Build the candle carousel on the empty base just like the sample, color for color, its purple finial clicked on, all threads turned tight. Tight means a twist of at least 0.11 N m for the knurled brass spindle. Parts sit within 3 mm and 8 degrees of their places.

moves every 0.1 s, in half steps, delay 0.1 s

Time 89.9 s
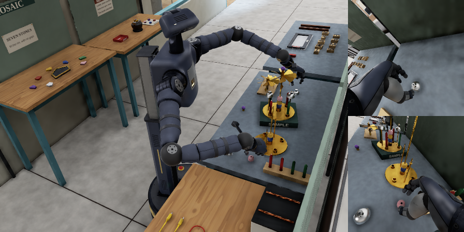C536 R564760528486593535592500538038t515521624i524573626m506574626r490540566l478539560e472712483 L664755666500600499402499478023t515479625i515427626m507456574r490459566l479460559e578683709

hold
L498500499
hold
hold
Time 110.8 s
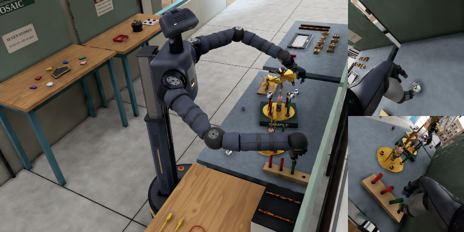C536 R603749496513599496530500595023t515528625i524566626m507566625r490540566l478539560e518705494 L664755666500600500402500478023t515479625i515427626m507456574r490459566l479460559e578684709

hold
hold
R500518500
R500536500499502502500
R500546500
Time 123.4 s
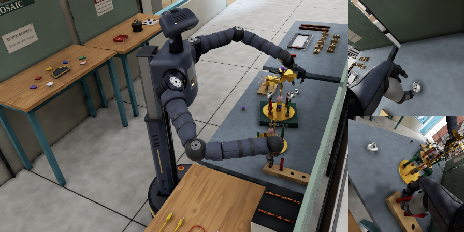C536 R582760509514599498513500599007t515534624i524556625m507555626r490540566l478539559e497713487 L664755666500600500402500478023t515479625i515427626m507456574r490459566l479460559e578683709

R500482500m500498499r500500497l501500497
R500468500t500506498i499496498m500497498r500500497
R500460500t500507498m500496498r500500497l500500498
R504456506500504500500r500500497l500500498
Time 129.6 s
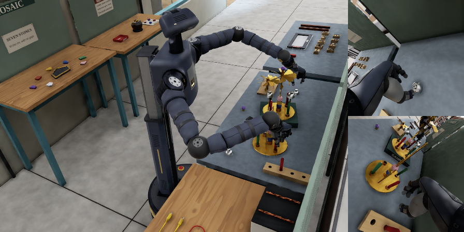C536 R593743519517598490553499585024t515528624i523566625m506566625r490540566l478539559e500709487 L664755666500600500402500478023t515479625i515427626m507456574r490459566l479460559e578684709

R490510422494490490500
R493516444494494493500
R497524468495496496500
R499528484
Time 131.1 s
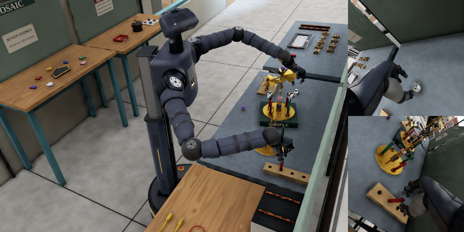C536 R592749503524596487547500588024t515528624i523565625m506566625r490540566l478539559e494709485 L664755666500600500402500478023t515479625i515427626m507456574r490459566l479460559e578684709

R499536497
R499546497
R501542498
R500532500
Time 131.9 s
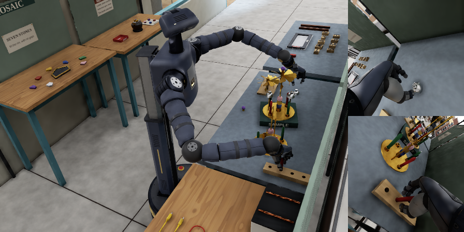C536 R592760502524596487546500589024t515528624i523565625m506566625r490540566l478539559e494714486 L664755666500600500402500478023t515479625i515427626m507456574r490459566l479460559e578684709

hold
Rt500504500i500496500m500496500
hold
Ri500496500m500496500
Rt500503500i500496500m500496500
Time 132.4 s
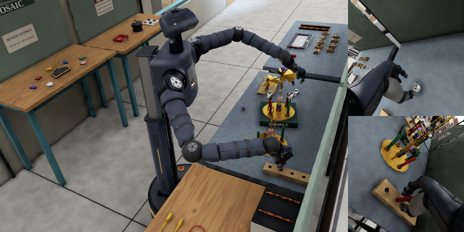C536 R592760503524596487546500589017t515531624i523562625m506563625r490540566l478539559e494714486 L664755666500600500402500478023t515479625i515427626m507456574r490459566l479460559e578684709

Rt500503500i500496500m500496500
Rt500503500i500496500m500496500
Rt500503500i500496500m500496500
Rt500503500i500496500m500496500
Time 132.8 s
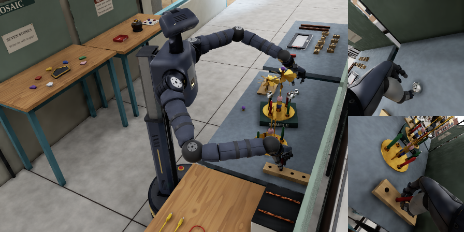C536 R592760502524596487546500589009t515534624i524558625m506558625r490540566l478539559e494714486 L664755666500600500402500478023t515479625i515427626m507456574r490459566l479460559e578684709

Rt500499500i500501500m500496500
Ri500501500m500496500
Rt500504499i500497499m500500499
Rt501509498i499494499m500499499r500500498l501500498
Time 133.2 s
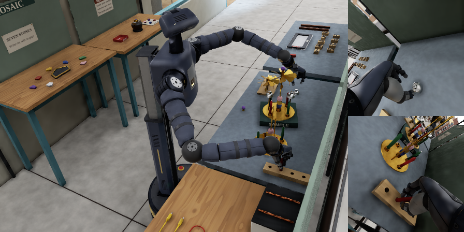C536 R592760502524596487546500589008t515533624i524558626m506554625r490540566l478539559e494714486 L664755666500600500402500478023t515479625i515427626m507456574r490459566l479460559e578684709

R500494500t500507499i499496499m500500499r500500497
R500484500t501506499i499496499m500498499r500500497l501500497
R500472500t501506498i499495498r500500497
R498464499t501507498m500497499r500500497l500500498
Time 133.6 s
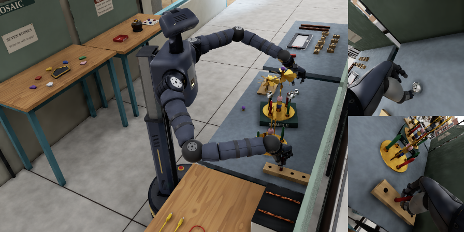C536 R592758502524596487546500589006t515535624i524557626m506555625r490540563l479539557e494713486 L664755666500600500402500478023t515479625i515427626m507456574r490459566l479460559e578684709

R494458508r500500497l500500498
R489452524500498500500i499495498r500500497l500501498e494478490
R480452548500496500500t501508498r500501497l501501498e487480490
R469456576501494498500l501501498e483484490
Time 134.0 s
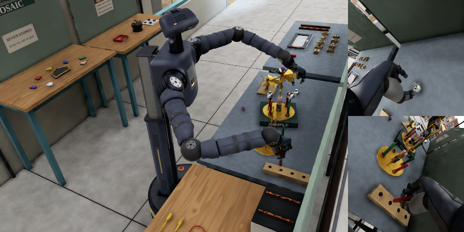C536 R591749506525596487545500589005t515535624i524556625m506554625r490540559l479540554e493710485 L664755666500600500402500478023t515479625i515427626m507456574r490459566l479460559e578683709

R463460593499492497500r500501498l500501498
R459460600499492497500i499494498r500501498
R460462603499492497500t502509497m500497498l500501499
R464464605498492499500t502510497i498493498m500496498r500501499
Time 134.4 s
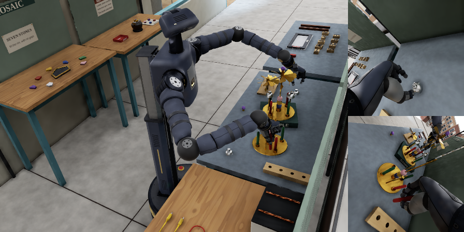C536 R583740526527595488541500591005t515536624i524556625m506554625r490541557l478541552e490707483 L664755666500600500402500478023t515479625i515427626m507456574r490459566l479460559e578684709

R473470604500492500500r500501499l500500499
R485476603501492498500i498492498r499501499
R501488598501492498500t502511497i498492497
R518502588503492499500
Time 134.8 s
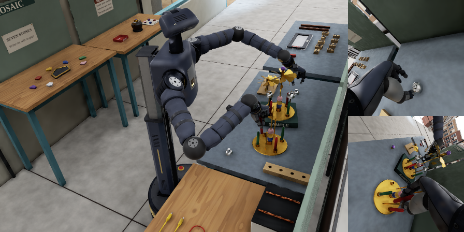C536 R578734548529595488535501594004t515536624i524556626m506554624r490542556l478542551e496708485 L664755666500600500402500478023t515479625i515427626m507456574r490459566l479460559e578684709

R535514581502494501500r500501500
R552524578502496505500
R553534567502496505500
R539542545503496504500
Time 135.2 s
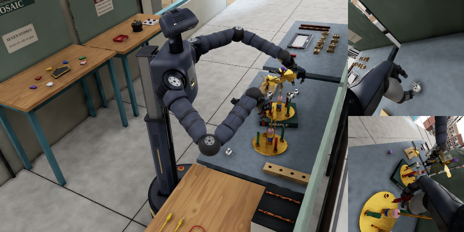C536 R587738566527596491531500595004t515536624i524556626m506554624r490543556l478542551e511713494 L664755666500600500402500478023t515479625i515427626m507456574r490459566l479460559e578684709

R520544523
R506542505
R500534500
hold
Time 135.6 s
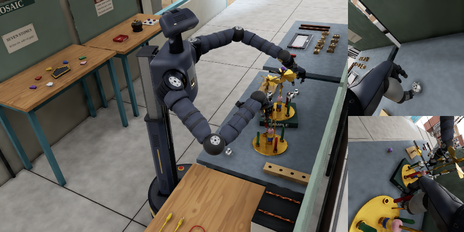C536 R591747570526596492530500595004t515536624i524556626m506554624r490543556l478542551e516718499 L664755666500600500402500478023t515479625i515427626m507456574r490459566l479460559e578684709

R500502500
hold
hold
hold
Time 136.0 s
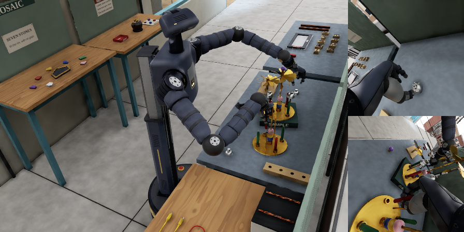C536 R591748570527596492530499595004t515536624i524556626m506554624r490543556l478542551e516719499 L664755666500600500402500478023t515479625i515427626m507456574r490459566l479460559e578684709

hold
R498500499
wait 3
R497518501i499491497m500497499
R494536504e491508500
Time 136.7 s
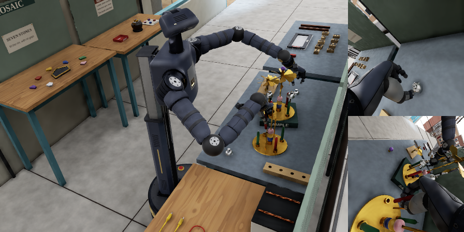C536 R591748570527596492530499595004t515536624i524556626m506554624r490543556l478542551e516719499 L664755666500600500402500478023t515479625i515427626m507456574r490459566l479460559e578684709

R494542504
R497536501
R500528500
R500520500
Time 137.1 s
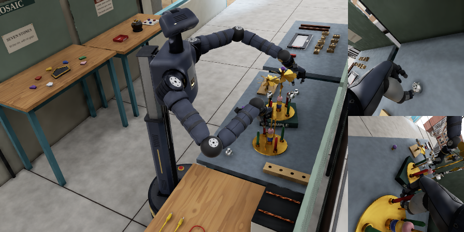C536 R590756571527596492530499595004t515536624i525556626m507554625r490543556l478542551e514721499 L664755666500600500402500478023t515479625i515427626m507456574r490459566l479460559e578683709

hold
hold
hold
R501494498
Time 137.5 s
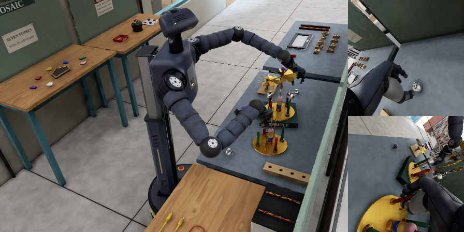C536 R590757571527596492530499595004t514536624i525555626m507554625r490543556l478542551e513722500 L664755667500600500402500478023t515479625i515427626m507456574r490459566l479460559e578683709

R501478498
R501464498
R500462500
R499476502
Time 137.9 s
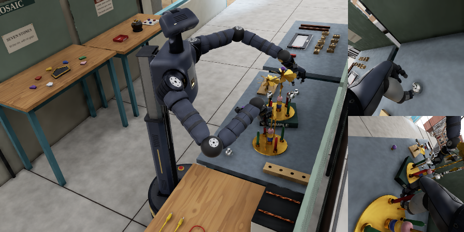C536 R590753570527596492530499595004t515536624i525555626m507554625r490543556l478542551e514720499 L664755666500600500402500478023t515479625i515427626m507456574r490459566l479460559e578684709

R499490502
Rt504511496i497492497m499497499
hold
R500504500
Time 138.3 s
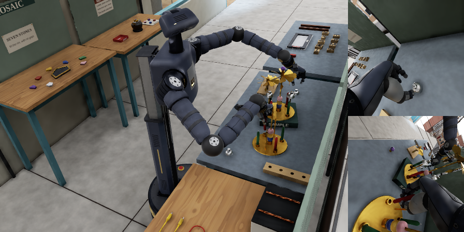C536 R590750571527596492530499595004t515536624i525555626m506554625r490543556l478542551e515719499 L664755666500600500402500478023t515479625i515427626m507456574r490459566l479460559e578683709

R500516500
R499530502
R500532500
R502526501
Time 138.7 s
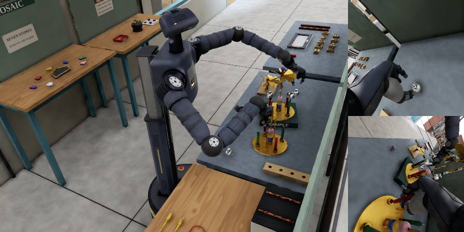C536 R590753571526596492530500595004t515536624i524556626m506554625r490543556l478542551e514721500 L664755666500600500402500478023t515479625i515427626m507456574r490459566l479460559e578683709

R500520500
R500516500
hold
R498504499t502511497m500499500
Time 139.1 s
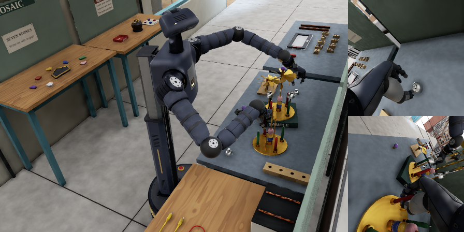C536 R590758571527596492530499595004t515536624i524556626m506554625r490543556l478542551e513723500 L664755666500600500402500478023t515479625i515427626m507456574r490459566l479460559e578683709

hold
hold
R504506497503500504500t503513496i498489496m500497499
R505508494504500506500t504518493i497487494m500494497
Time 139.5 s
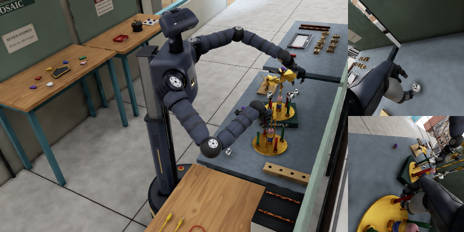C536 R590758571527596492530499595004t515536624i524556626m506554625r490543556l478542551e513723500 L664755666500600500402500478023t515479625i515427626m507456574r490459566l479460559e578683709

R505508494506500507500i497486494
R505508494505500504500t504519493i496486494m500494497
R504512495503500504500i496485494
R502514496503500504500
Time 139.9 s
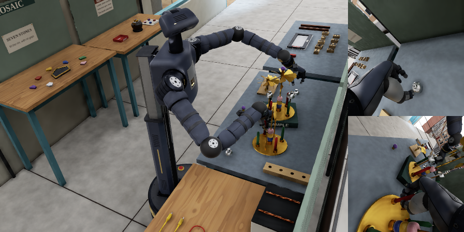C536 R591759570523597496530497595002t515537624i524556626m506553625r490543556l478542551e513723500 L664755666500600500402500478023t515479625i515427626m507456574r490459566l479460559e578683709

R501516498
R501518498
hold
hold
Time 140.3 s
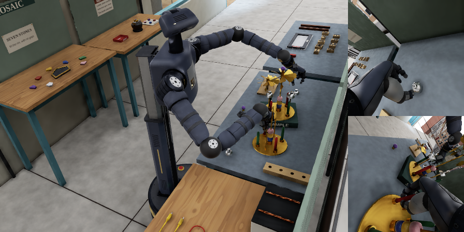C536 R591761570522598497530496595003t515537624i523556626m506553625r490543556l478542551e513724501 L664755666500600500402500478023t515479625i515427626m507456574r490459566l479460559e578683709

hold
R501506498t503514495i498488495m500496498
R501502498t501505499i499496499m500499500
R501502498500498500500t500499500i500501500m500501500
Rt500498500i499502500m500502500
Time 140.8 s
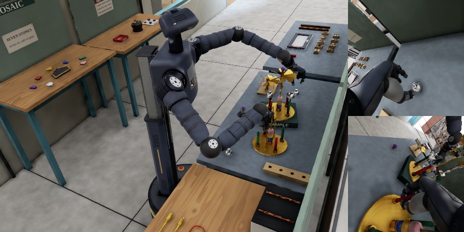C536 R591761570522598497530496595003t515537624i524556626m506553625r490543556l478542551e513723501 L664755666500600500402500478023t515479625i515427626m507456574r490459566l479460559e578684709

R498502499500498500500t500497500i499503500m500503500
R500498500t500496500i499504500m500505500
R500488500t500492500i500508499m500512500r500498504l500499504
R500472500t500495500m500511500r500499503l500499503
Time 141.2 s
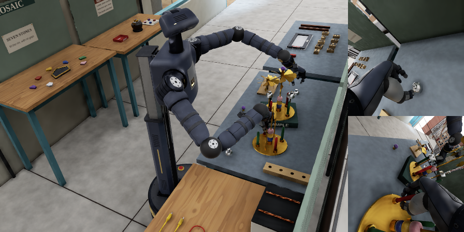C536 R591761570522598498529496596011t515533624i523560626m506557625r490543556l478542551e513723501 L664755666500600500402500478023t515479625i515427626m507456574r490459566l479460559e578683709

R500450500i501504499m500506500r500498506l501498506
R500436500r500500504l501500503
R496444500i500499500r500500504l500500503
R487458499500498500500r500500502l500500502
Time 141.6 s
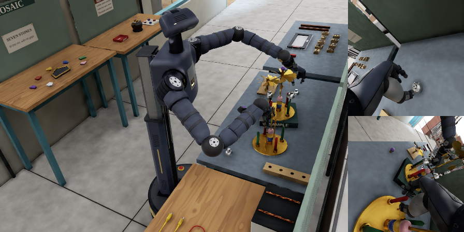C536 R591751570522598498529496596024t515528624i524566625m506566625r490541562l478540556e515720500 L664755666500600500402500478023t515479625i515427626m507456574r490459566l479460559e578683709

R470476493499496502500r500500502
R452490484498492504500
R429500469501488507500r500500502l501500501
R409506453501482512500r500499501
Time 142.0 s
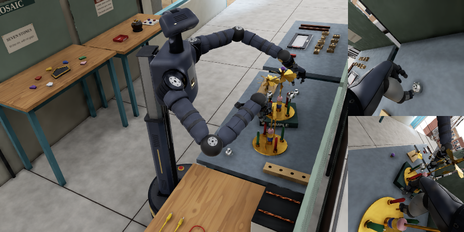C536 R585746568521598498526497597023t515528624i524566625m506566625r490541564l478540558e513717496 L664755666500600500402500478023t515479625i515427626m507456574r490459566l479460559e578683709

R400510444499480515500r500499501
R397512441499480515500
R397514441499480515500l500499501
R398516443499480515500
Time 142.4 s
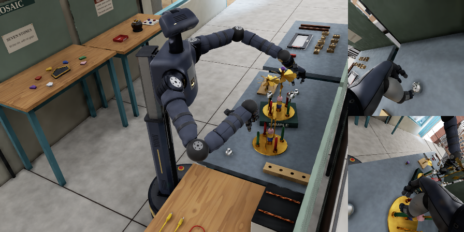C536 R564747557512599500513498599023t515528624i524566625m506566625r490540566l479540559e496714487 L664755666500600500402500478023t515479625i515427626m507456574r490459566l479460559e578683709

R406516447499480515500
R416518454498482514500
R444528469498488510500
R472534485499494506500e478490494
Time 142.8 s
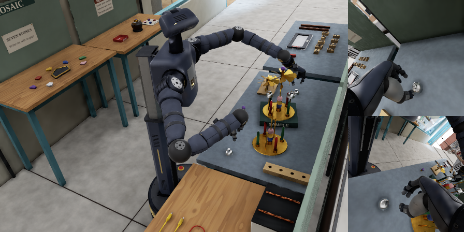C536 R543751546502600500499500600023t515528624i524566625m506566625r490540566l479539560e479707482 L664755666500600500402500478023t515479625i515427626m507456574r490459566l479460559e578683709

R490524493
hold
hold
hold
